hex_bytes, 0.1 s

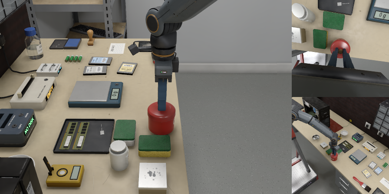R 45 545 771, 0 100 0, 2 0 100, 20. Camera 639, 0 56 83, 100 1 0

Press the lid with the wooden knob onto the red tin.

7FF800800800800800BA6
